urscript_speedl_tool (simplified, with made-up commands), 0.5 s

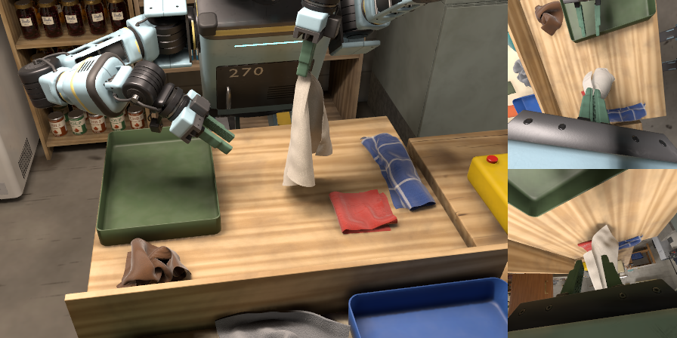R -67 659 927, 76 65 -6, 8 0 100, 33. L 90 492 933, -18 98 -9, 34 15 93, 2. Base. Camera 832, -1 62 78, 100 1 0

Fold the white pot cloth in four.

right: speedl(in_tool([-0.046, -0.003, 0.115, 0.32, -0.11, 0.25]), a=5)
right: rq_move(185)
left: speedl(in_tool([0.000, 0.000, 0.000, 0.00, 0.00, 0.00]), a=5)
left: rq_move(253)
set_base([0.000, 0.000, 0.000])
